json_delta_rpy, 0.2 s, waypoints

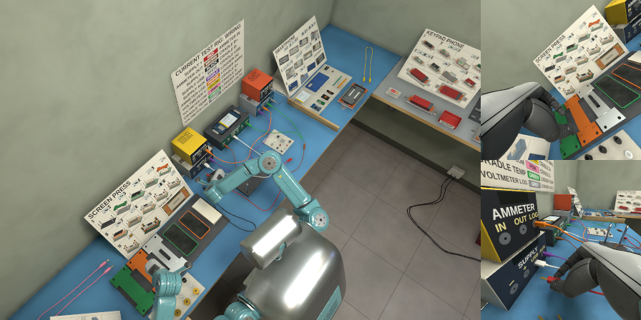R 680 -175 54, 64 -2 -77, -3 -100 0, 0, tips 16 35 124, 17 55 126, 6 45 63. L 470 309 224, 1 -3 -100, -100 -7 0, 11, tips 15 -28 124, 15 -65 126, 6 -43 74. Base. Camera 51 343 1474, 34 -41 -85, -77 -63 -1

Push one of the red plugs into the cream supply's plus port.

{"right": {"position": {"x": 21.1, "y": -1.8, "z": -8.0}, "rotation": {"roll": 0.0, "pitch": -0.1, "yaw": 1.4}, "thumb": {"thumb_x": 2.9, "thumb_y": 19.5, "thumb_z": -6.9}, "index": {"index_x": 3.4, "index_y": -20.2, "index_z": -8.2}, "middle": {"middle_x": 0.0, "middle_y": -0.2, "middle_z": 0.0}}, "left": {"position": {"x": 0.4, "y": 0.1, "z": -0.2}, "thumb": {"thumb_x": 0.2, "thumb_y": 0.2, "thumb_z": -0.2}, "index": {"index_x": 0.0, "index_y": -0.5, "index_z": -0.4}, "middle": {"middle_x": -0.2, "middle_y": -0.2, "middle_z": -0.3}}, "base": {"forward": -0.1, "left": -0.1, "turn_left": 0.0}}
